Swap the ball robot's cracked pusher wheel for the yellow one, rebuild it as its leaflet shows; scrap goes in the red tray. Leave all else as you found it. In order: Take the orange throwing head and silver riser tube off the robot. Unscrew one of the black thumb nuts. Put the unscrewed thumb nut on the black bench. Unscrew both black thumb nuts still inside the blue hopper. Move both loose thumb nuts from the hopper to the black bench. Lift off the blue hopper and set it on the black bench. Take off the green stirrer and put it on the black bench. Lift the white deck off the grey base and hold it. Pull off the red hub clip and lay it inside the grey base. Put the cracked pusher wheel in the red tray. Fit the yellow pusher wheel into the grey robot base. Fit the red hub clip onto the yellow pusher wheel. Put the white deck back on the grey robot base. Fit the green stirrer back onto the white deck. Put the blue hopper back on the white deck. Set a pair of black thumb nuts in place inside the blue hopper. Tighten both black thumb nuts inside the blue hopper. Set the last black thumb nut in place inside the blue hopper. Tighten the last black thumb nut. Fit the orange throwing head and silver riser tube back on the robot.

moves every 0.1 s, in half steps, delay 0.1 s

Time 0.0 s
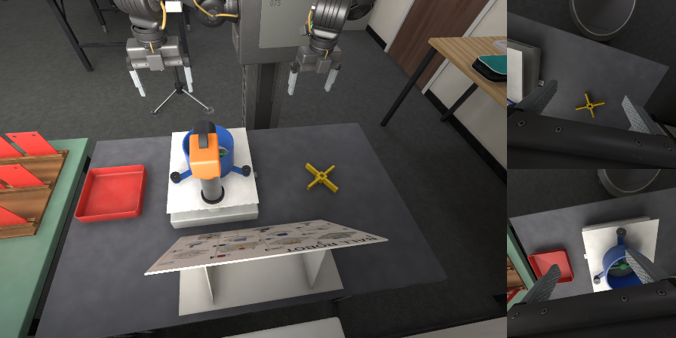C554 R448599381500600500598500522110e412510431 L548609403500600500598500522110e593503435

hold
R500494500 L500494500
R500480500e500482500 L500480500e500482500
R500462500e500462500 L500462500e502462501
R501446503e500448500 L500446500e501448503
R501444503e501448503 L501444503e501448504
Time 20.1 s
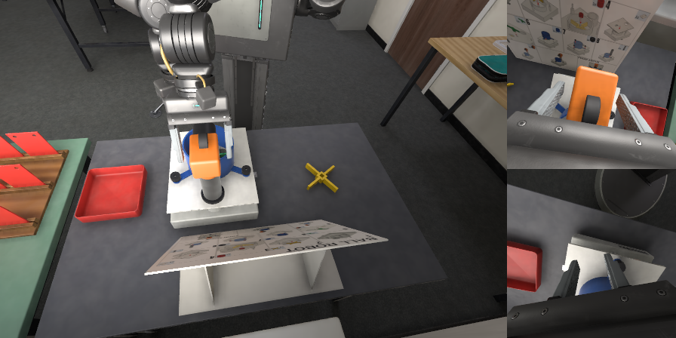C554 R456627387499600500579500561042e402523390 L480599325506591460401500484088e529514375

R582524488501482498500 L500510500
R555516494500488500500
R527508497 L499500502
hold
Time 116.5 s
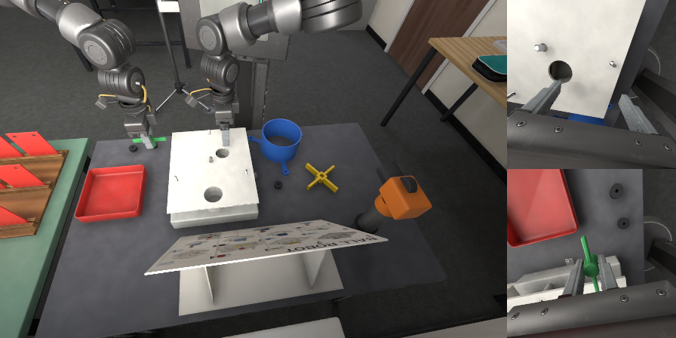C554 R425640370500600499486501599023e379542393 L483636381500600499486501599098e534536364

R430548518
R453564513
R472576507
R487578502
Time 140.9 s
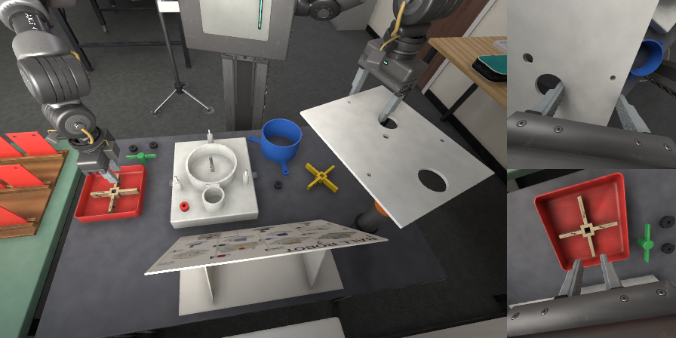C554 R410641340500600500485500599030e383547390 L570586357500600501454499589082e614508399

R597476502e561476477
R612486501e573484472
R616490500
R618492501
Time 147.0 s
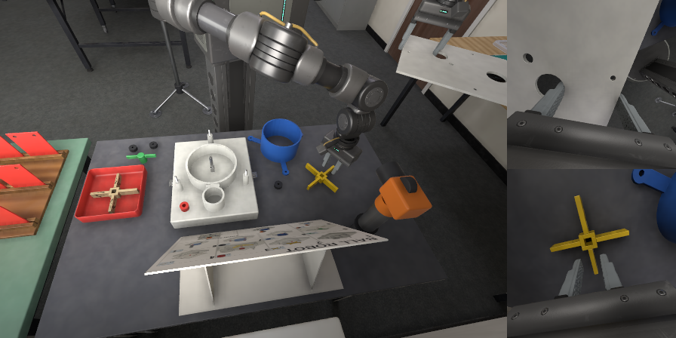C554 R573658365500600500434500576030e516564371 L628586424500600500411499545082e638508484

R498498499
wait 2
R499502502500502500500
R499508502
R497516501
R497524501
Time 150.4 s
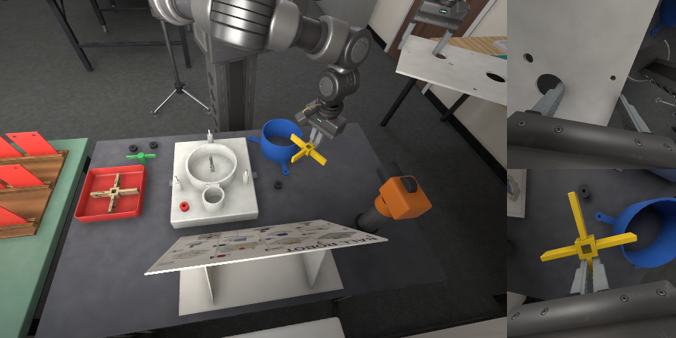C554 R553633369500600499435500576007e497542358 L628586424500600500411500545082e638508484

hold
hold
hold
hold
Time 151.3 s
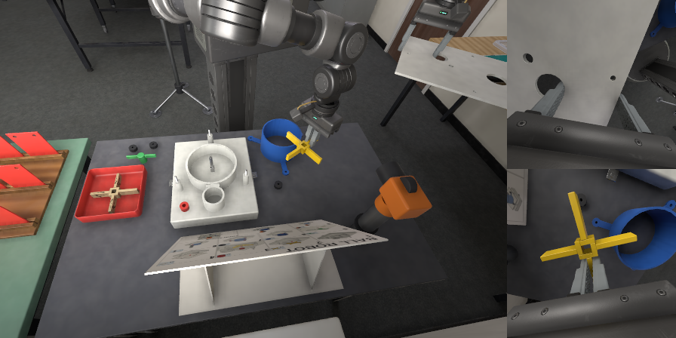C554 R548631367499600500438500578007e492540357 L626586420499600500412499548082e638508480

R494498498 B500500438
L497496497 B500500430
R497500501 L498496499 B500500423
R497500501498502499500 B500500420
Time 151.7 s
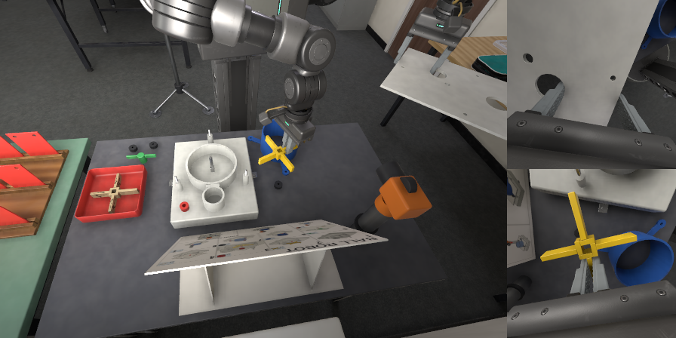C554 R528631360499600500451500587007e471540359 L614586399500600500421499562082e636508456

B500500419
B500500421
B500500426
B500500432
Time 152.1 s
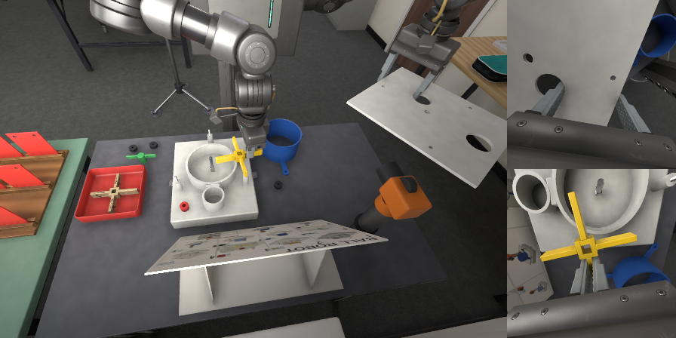C554 R504631355499600499471500596007e445540368 L595586376500600501436499576082e627508424

B500500442
B500500454
B500500465
R504498501 L504496501 B500500479
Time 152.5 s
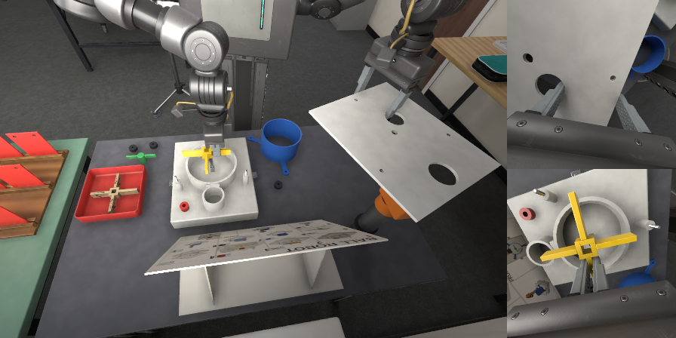C554 R479631356500600499490500600007e426540378 L573586358500600501452499588082e616508402

R504498501500498500500
L506496502
hold
hold
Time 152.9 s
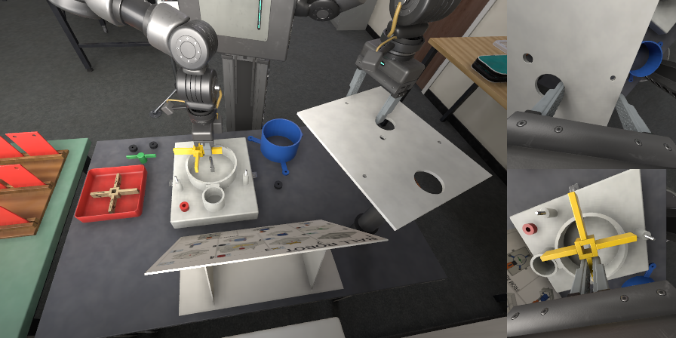C554 R474631357500600500493500600007e423540381 L568586356500600501455499589082e613508398

hold
hold
hold
hold
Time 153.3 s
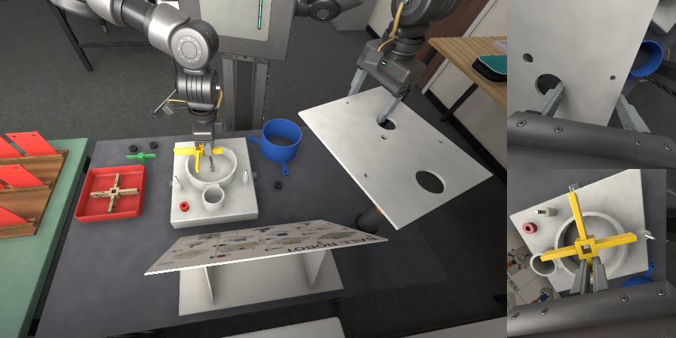C554 R475631357500600500493500600007e423540381 L569586356500600501455499589082e613508398

R499494502
R499490502
R504486501
R510488501500496500500
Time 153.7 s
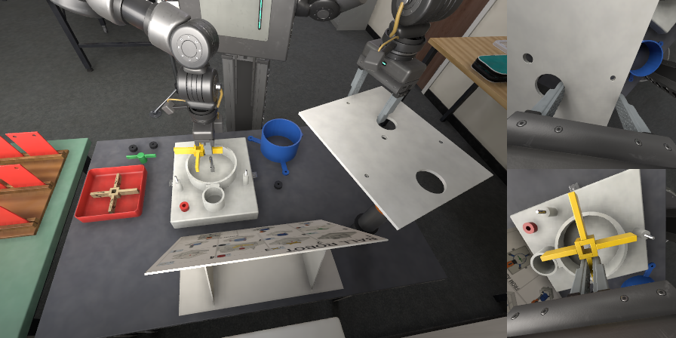C554 R475631357500600500493500600007e423539381 L569586356500600501455499589082e613508398

R526502505500492500500 L499496502
R538520507500488500500
R538526507500490500500
R528520503500492500500
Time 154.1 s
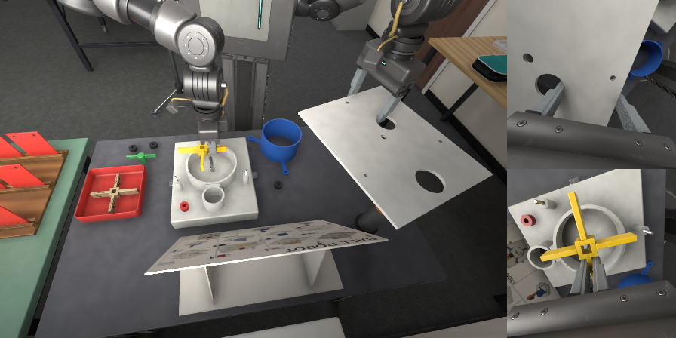C554 R479631358500600500489500599007e426540381 L569586356500600501455500589082e613508398

R514510503
hold
hold
hold
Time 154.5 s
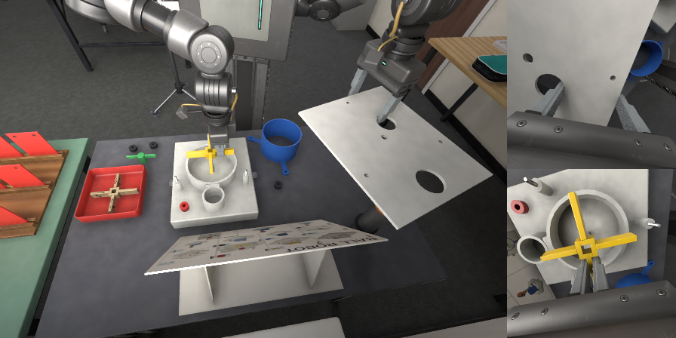C554 R483634358500600500485500599007e430542380 L569586356500600501455499589082e613508398

hold
R498502499
hold
R498508499
R498512499501500498500
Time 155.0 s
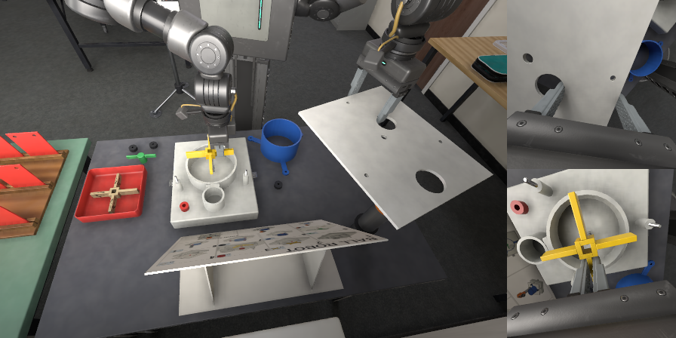C554 R482634358500600500485500599007e430542380 L569586356500600501455499589082e613508398

R498522499
R498528499
R499534502
R499534502
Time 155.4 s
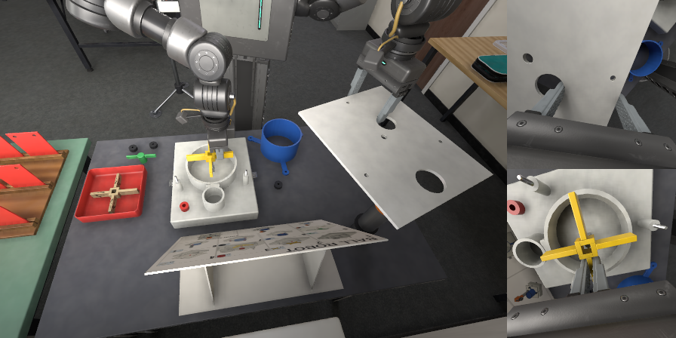C554 R482638358500600500485500599007e430545379 L569586356500600501455499589082e613508398

R500534500
R500536500
R499536502
R499536502
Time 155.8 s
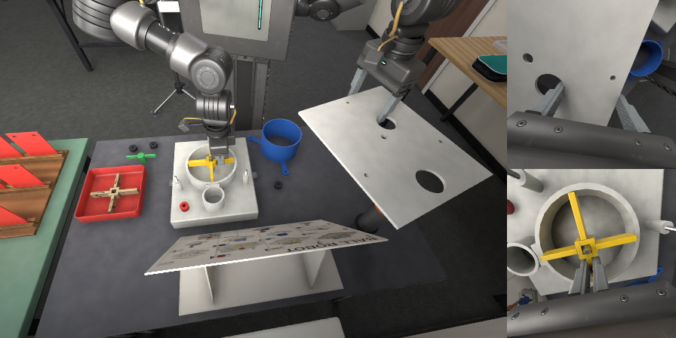C554 R482645358500600500485500599007e430550379 L569586356500600501455500589082e613508398

R499534502
R500532500
R500524500
R500516500
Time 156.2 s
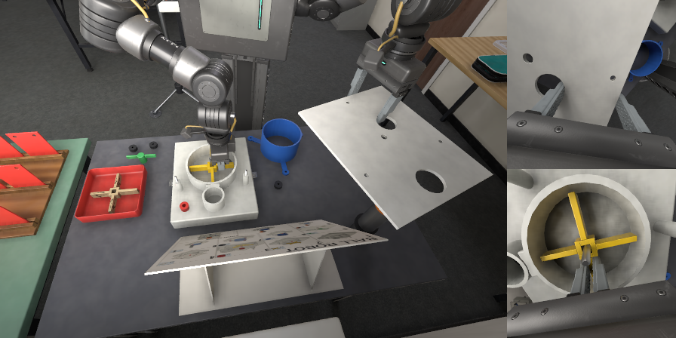C554 R482651358500600500485500599007e431555378 L569586356500600501455500589082e613508398

hold
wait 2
R500500500
hold
hold
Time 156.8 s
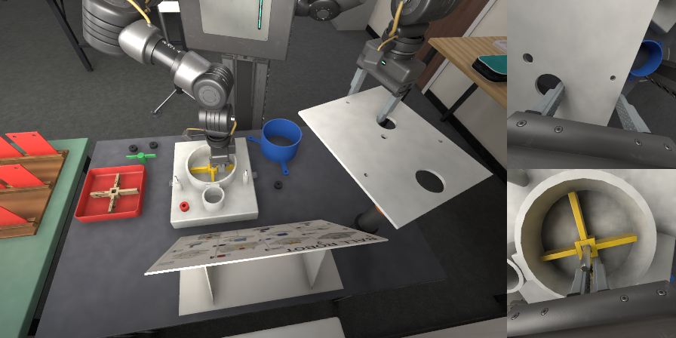C554 R482653358500600500485500599007e431556378 L569586356500600501455499589082e613508398

hold
R500500500500500500538
hold
hold
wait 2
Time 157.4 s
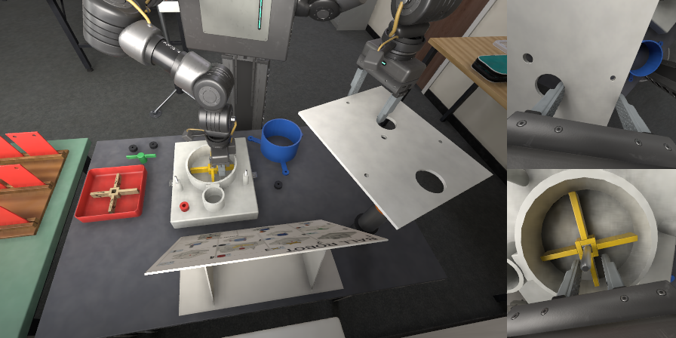C554 R482653358500600500485500599041e432556378 L569586356500600501455499589082e613508398

hold
hold
R497494501
R497484501
R497464501
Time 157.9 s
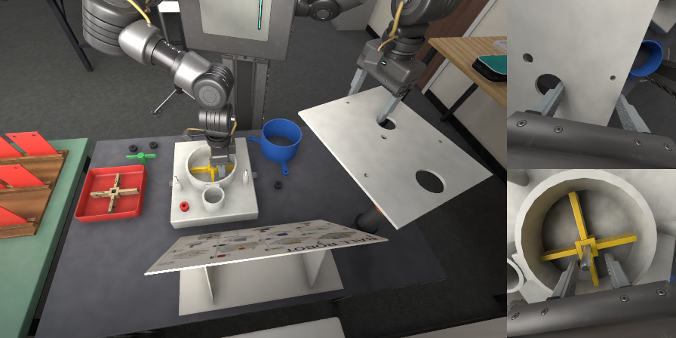C554 R482653358500600500485500599045e431556378 L569586356500600501455499589082e613508398

R499446502
R500430500
R500426500
R496430494
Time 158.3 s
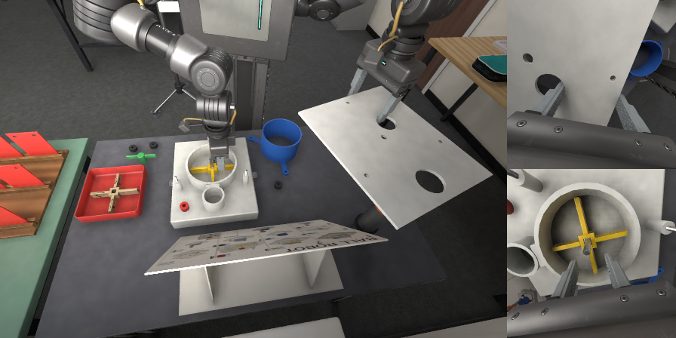C554 R482642358500600500485500599045e430550379 L569586356500600501455499589082e613508398

R489440488
R476458471
R466478452
R453502433
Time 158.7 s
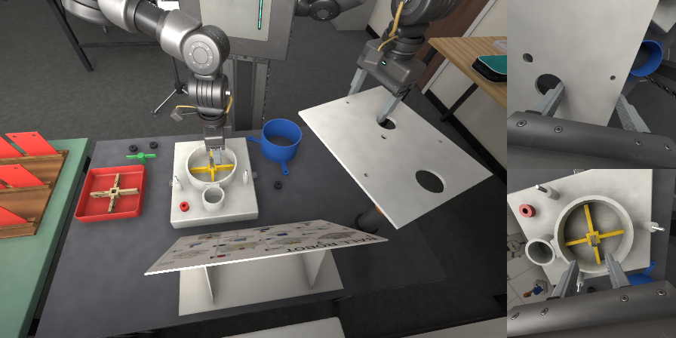C554 R480632354500600500485500599045e428543380 L569586356500600501455499589082e613508398

R445518420e499510497
R438530411
R438532411
R437536413
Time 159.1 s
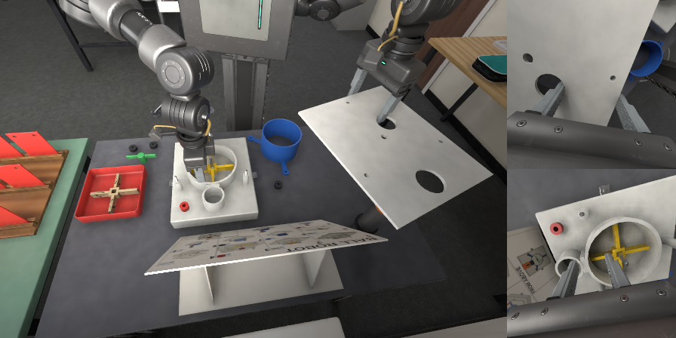C554 R469635339500600501485499599045e428544380 L569586356500600500455500589082e613508398

R442536416
R458536439497500501500
R475536462
R491532484
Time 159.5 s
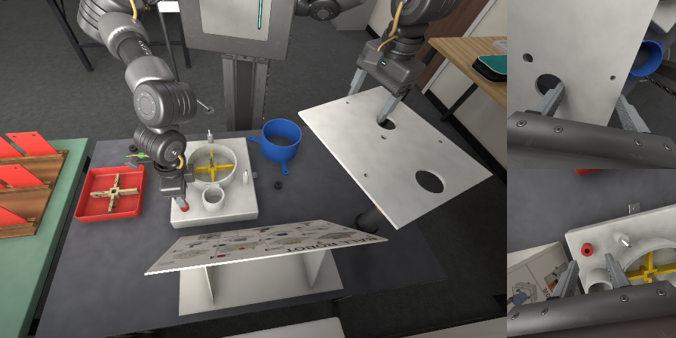C554 R459642325500600501485500599045e433552378 L569586356500600501455500589082e613508398

R496522494
R498512499
hold
hold
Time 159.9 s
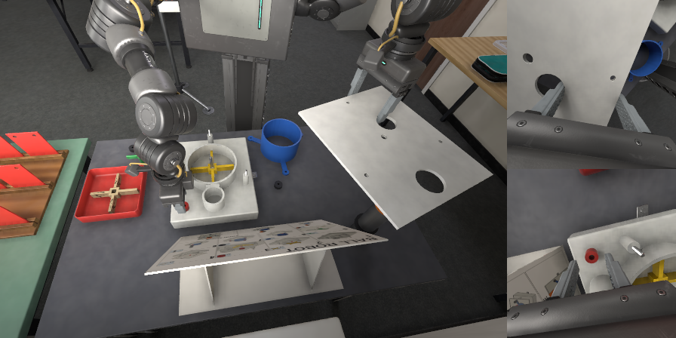C554 R458646323500600500485500599045e435557378 L569586356500600501455499589082e613508398

hold
R501502503
R501506503
R501514503
R499522502
R499526502
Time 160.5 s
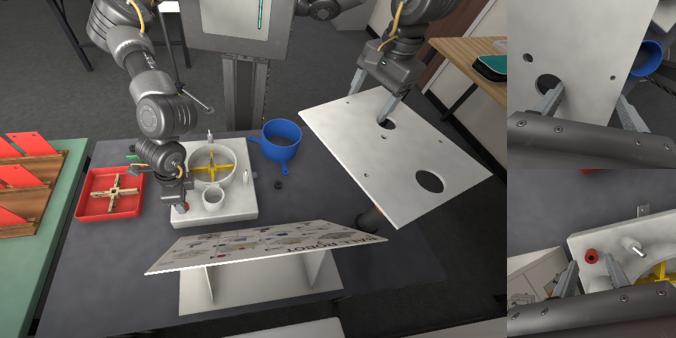C554 R459648323500600500485500599045e435557378 L569586356500600501455499589082e613508398

R499526502
R500520500
R499516502
hold
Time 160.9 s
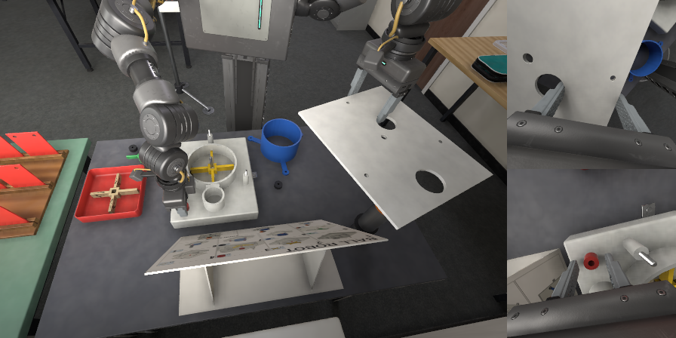C554 R459652323500600500485500599045e436561378 L569586356500600501455499589082e613508398

hold
hold
R498498499500500500460
R499498497500500500460
R501498498500500500460
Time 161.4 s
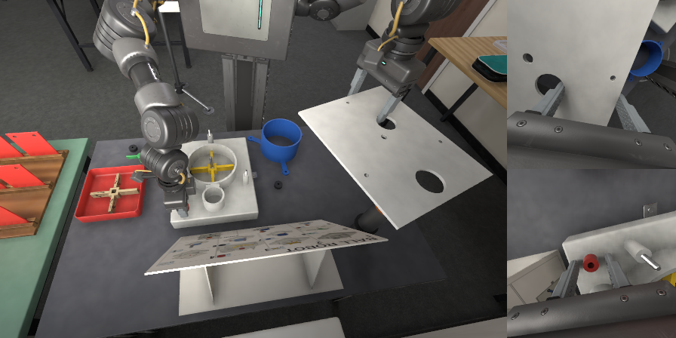C554 R459653323500600500485500599045e436562378 L569586356500600501455499589082e613508398

R500500500500500500465
hold
R499498502
R499492502
R500482500
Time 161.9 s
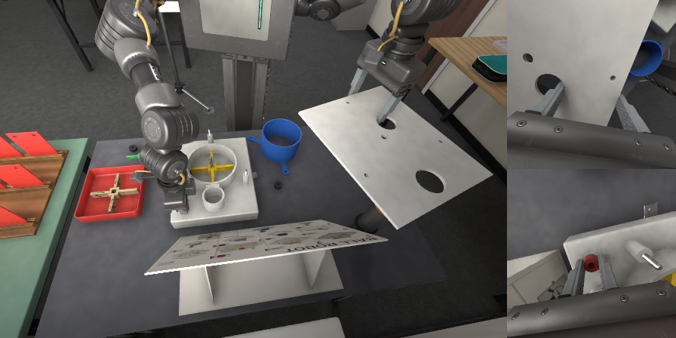C554 R459653323500600500485500599023e436562378 L569586356500600501455499589082e613508398

R499468502
R502454507
R509446524
R517444542
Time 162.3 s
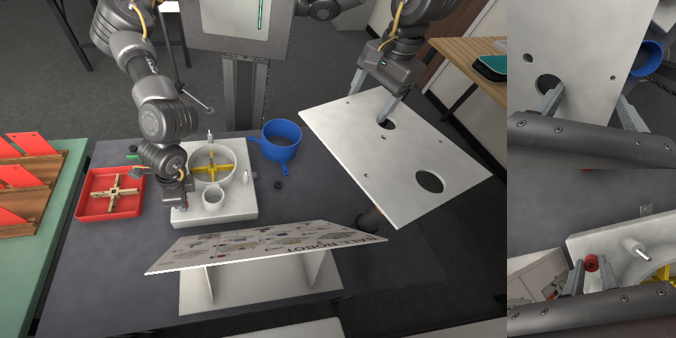C554 R459648323500600500485500599023e435558378 L569586356500600501455499589082e613508398

R530450566e454442505
R539454583e451444508
R545456596e459450509
R546456599
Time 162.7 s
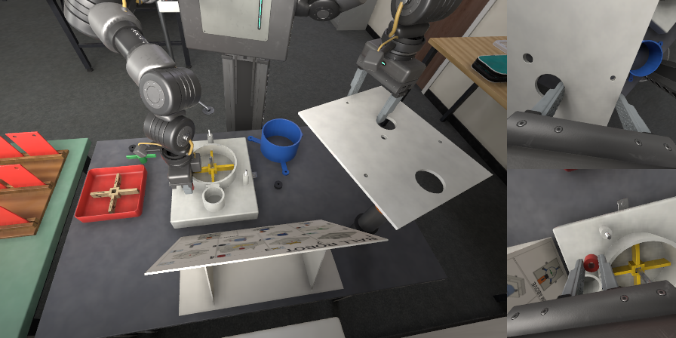C554 R464639334500600499485501599023e427547379 L569586356500600501455499589082e613508398

R545460596
R541470588
R529488563
R518508540
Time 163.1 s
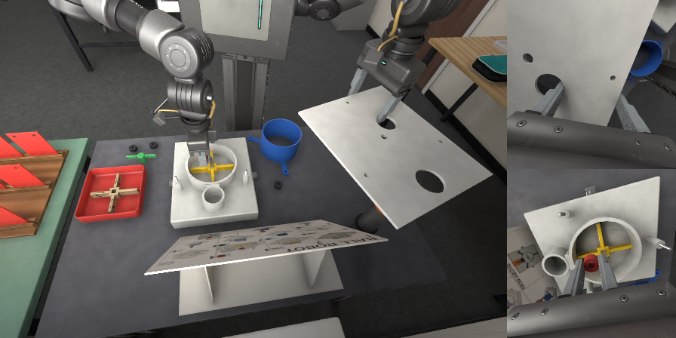C554 R473631352500600499485501599023e422541380 L569586356500600501455499589082e613508398

R507518517
R502520507
hold
hold
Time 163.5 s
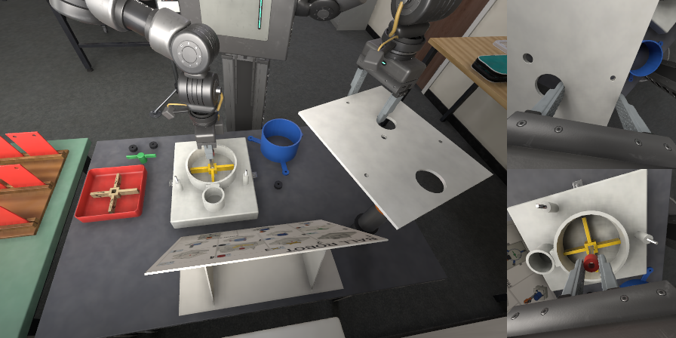C554 R475633357500600500485500599023e423543380 L569586356500600501455499589082e613508398

hold
R499500502
R500504500
R500508500
R500512500
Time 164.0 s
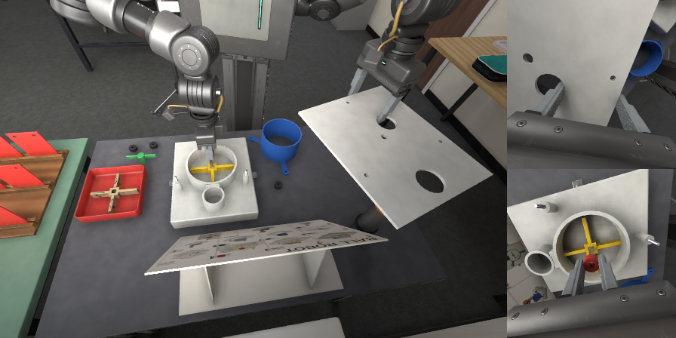C554 R475634357500600500485500599023e423543380 L569586356500600501455500589082e613508398

R499520502
R501526503
R501534503
R500534500
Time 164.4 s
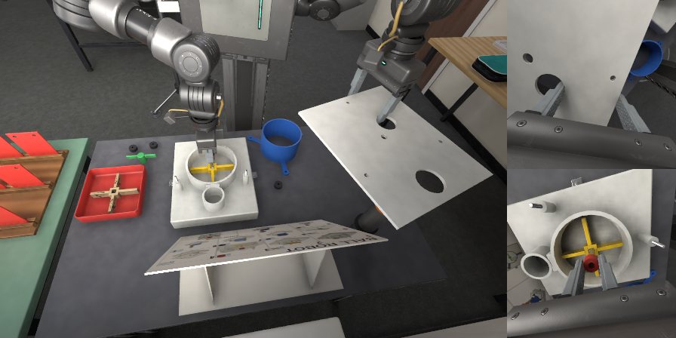C554 R475638357500600500485500599023e423546379 L569586356500600501455500589082e613508398

R500536500
R500532500
R499526502498500499500e503512499
R500516500
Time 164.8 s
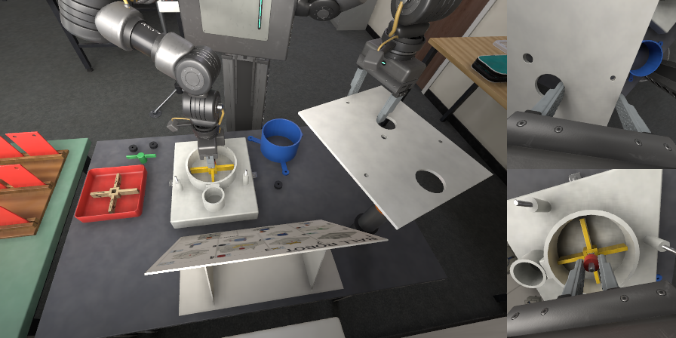C554 R475644357500600500485500599023e424551379 L569586356500600501455500589082e613508398

hold
L500496500
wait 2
R500500500
R500502500
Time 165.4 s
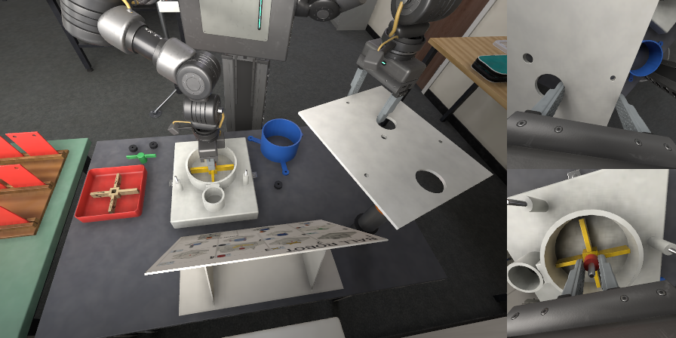C554 R475646357500600500485500599023e424551379 L569586356500600501455500589082e613508398

R500504500
R500508500
R500512500
R500514500
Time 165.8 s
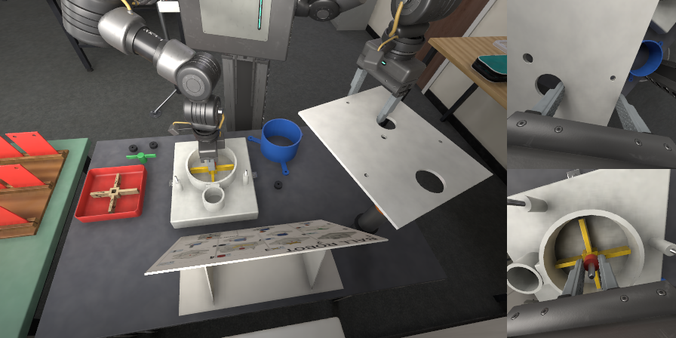C554 R475647357500600500485500599023e424552379 L569586356500600501455500589082e613508398

R499514502
R499520502
R499524502
R500528500
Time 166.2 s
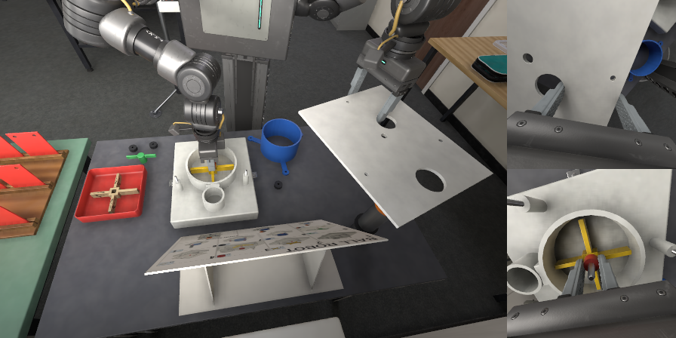C554 R475648357500600499485501599023e424552378 L569586357500600500455500589082e613508398

R500532500
R500536500
R500538500
R499538502
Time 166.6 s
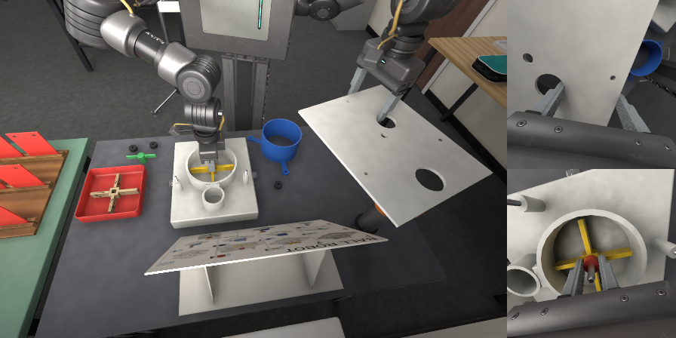C554 R475649357500600499485501599024e424553378 L569586357500600500455500589082e613508398

R499502497 L499500496
R498502499 L499500496
hold
hold
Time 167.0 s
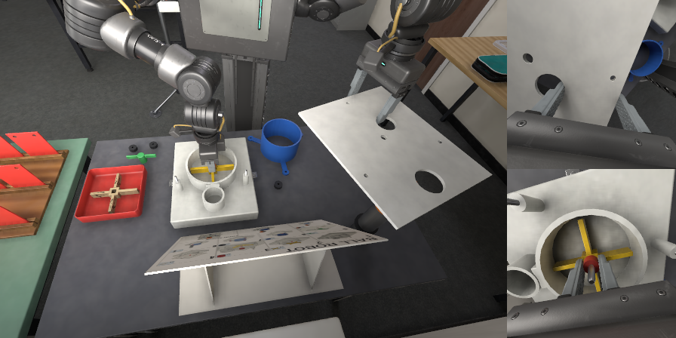C554 R475649357500600500485500599023e424554378 L569587356500600501455499589082e613509398

hold
hold
R500502500
hold
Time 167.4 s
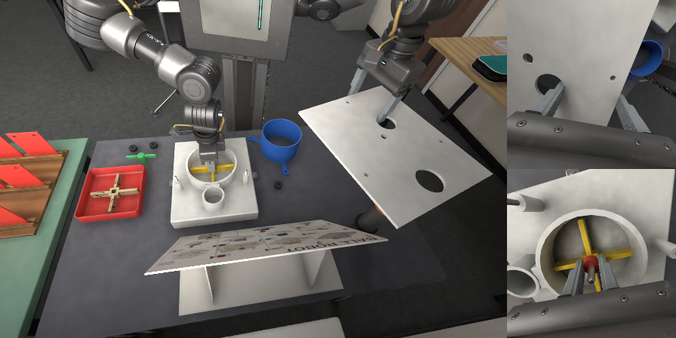C554 R475649357500600500485500599023e424554378 L569586356500600500455500589082e613508399

hold
R499500502
hold
R499498502
R499496502
R499494502
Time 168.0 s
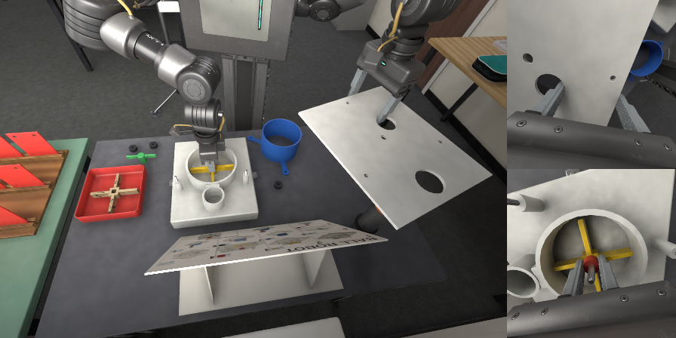C554 R475649357500600500485500599023e424554378 L569586356500600501455499589082e613509398

hold
R499492502
R499490502
R499498502
L499496504
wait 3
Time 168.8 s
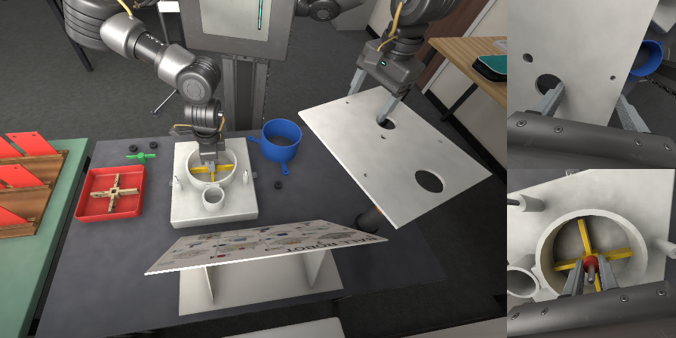C554 R475649357500600500485500599023e424554378 L569586356500600501455500589082e613508399

hold
R499498502500500500521 L500486500
L499476502
L492466504
L481470506496502499500
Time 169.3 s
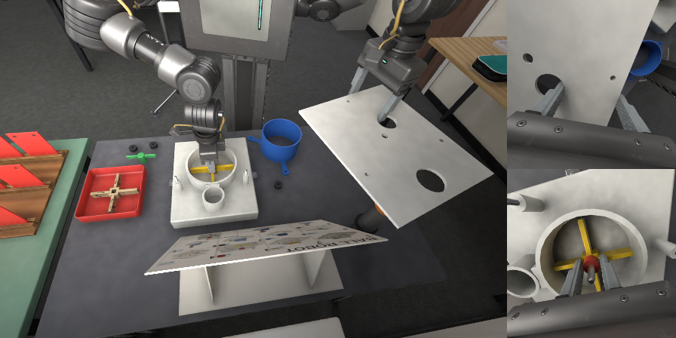C554 R475649357500600500485500599035e424554378 L569585356500600501455499589082e613508399

R498490499 L454494511496506499500
R498478499 L428524517498508499500
R498456499 L409548524498510499500
R497442501 L402558527497510501500e447506450
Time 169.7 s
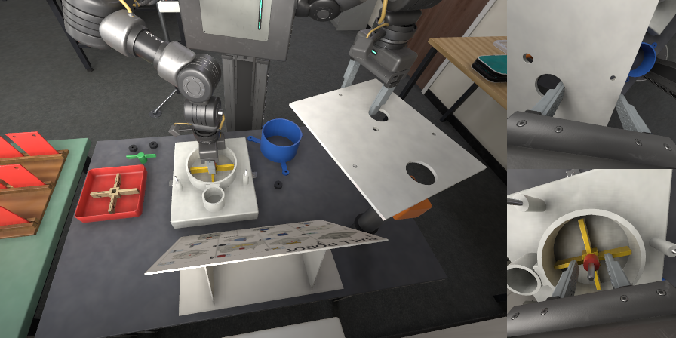C554 R475647357500600500485500599044e424552378 L562584358501600500458500591082e609506397

R492434504 L399562529497510501500e438508447
R480442508 L398562530497510501500e430510444
R459462513 L399562529497510501500e421514441
R440486515 L397562528497510501500e415516441
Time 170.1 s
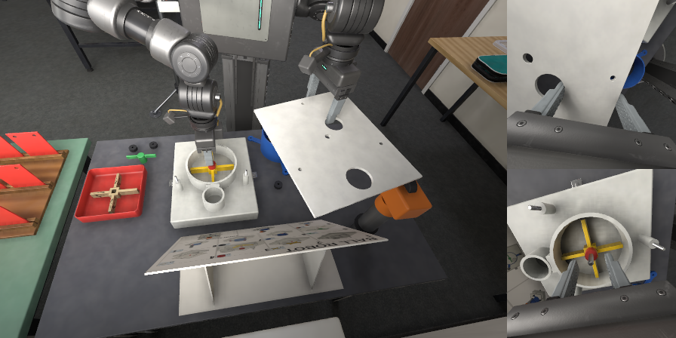C554 R474636357500600500485500599044e421545380 L543596364501600501463500593082e597507387

R416512522 L397562528497510501500e405520444
R400530525 L395562527497510501500e396524447
R390540530 L397562528496510501500e388528451
R388544531 L397562528496510501500e387532454
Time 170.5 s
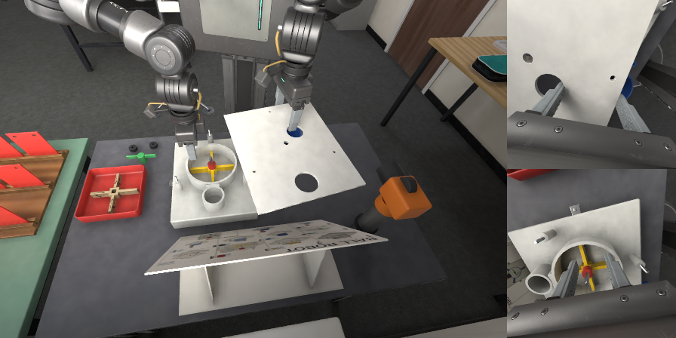C554 R460637361500600500485500599044e407544382 L524608369501600501470500595082e579511376

R388544531500502500500 L399562529497510501500e384538462
R388542529 L402562527497510501500e385540471
R390542530 L402562527497510501500e383544478
R390542530 L402560527496510501500e384546485
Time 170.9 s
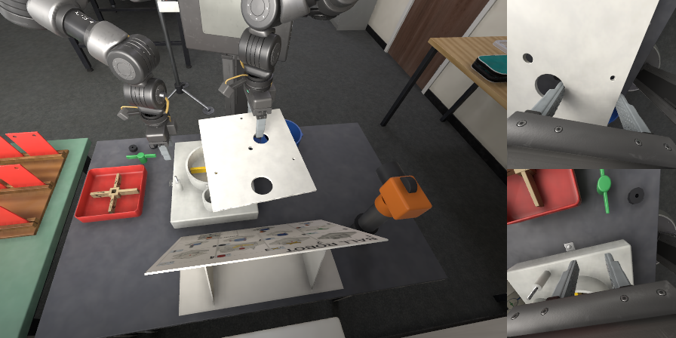C554 R438645366500600499486501599044e388549388 L505620374501600501476500597082e557519368

R395540529502502501500 L404558526496510501500e391548492
R402538527 L411554524496510501500e401544499
R424530523 L430542518497508501500e422534505
R449520514 L454528511e450524504
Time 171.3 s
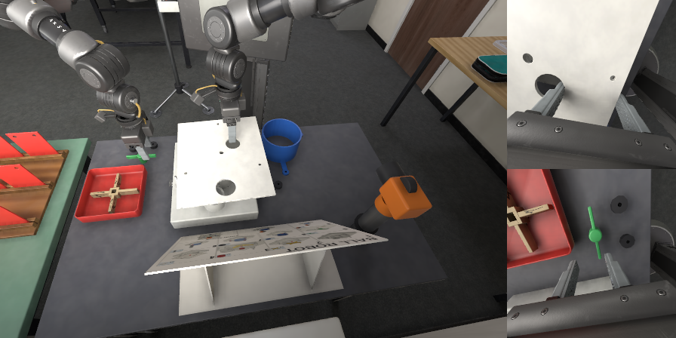C554 R418653372500600500487500599044e371554397 L487632379501600500483500598082e536528366

R477508507 L479512505495502502500e478508503
L495502502e491500501
Le499494502
hold
